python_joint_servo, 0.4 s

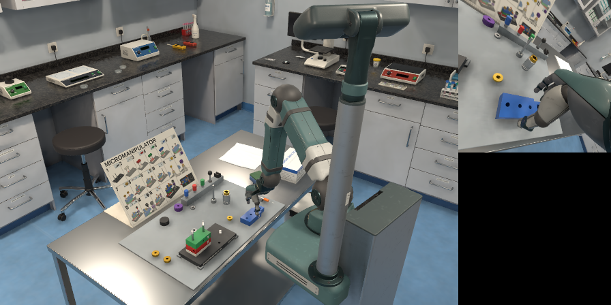R joints 20 52 121 -30 -1, 518 -150 67, 0 -1 -100, 94 -33 0, 46, tips 15 5 125, 15 88 126, 6 43 74. Torso joints 840. Base. Camera -471 875 1125, 65 -58 -49, -67 -74 0
arm.servo_j([0.346, 0.907, 2.117, -0.527, -0.014])
arm.gripper.move(0.046)
arm.move_thumb(0.015, 0.005, 0.125)
arm.move_index(0.015, 0.088, 0.126)
arm.move_middle(0.006, 0.043, 0.074)
torso.move(0.840)
base.move(0.000, 0.000, 0.000)

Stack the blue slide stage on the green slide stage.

arm.servo_j([0.346, 0.929, 2.108, -0.543, -0.013])
arm.move_index(0.015, 0.089, 0.126)
arm.move_middle(0.006, 0.043, 0.075)
